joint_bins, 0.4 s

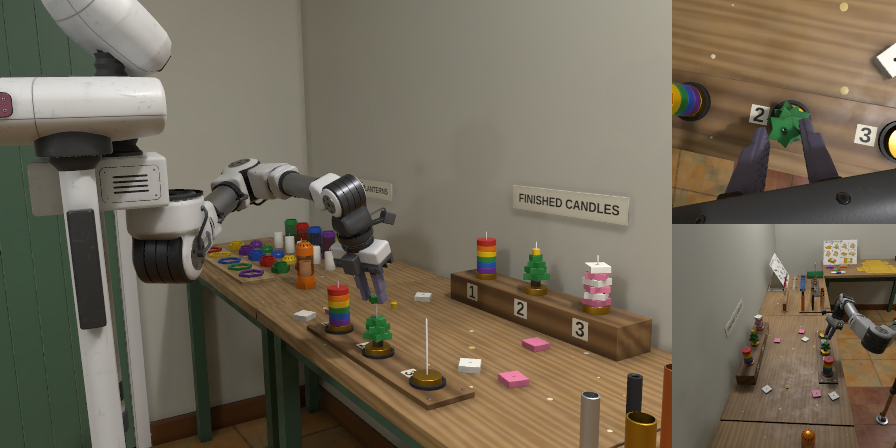R joints -61 104 79 137 94 94 -107, 624 -12 136, 32 20 -93, 51 -86 0, 29. Torso joints 579. Base. Camera 161 -1128 483, 32 93 -17, 94 -33 -3

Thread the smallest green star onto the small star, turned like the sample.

130 123 144 132 143 122 123 53 128 128 128 128
